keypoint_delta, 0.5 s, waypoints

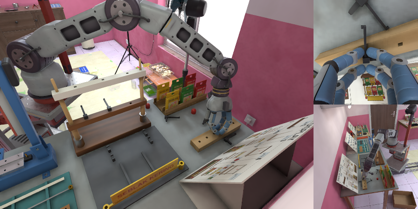R 254 524 476, 6 95 -31, 98 0 19, 3, tips 19 -9 147, 18 9 147, -18 7 146, -18 -8 146. Base. Camera 572, 1 64 77, 100 -1 0

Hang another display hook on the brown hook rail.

R495492525496488470514489473t500496500i500505500m500506500r500494500 B500500500
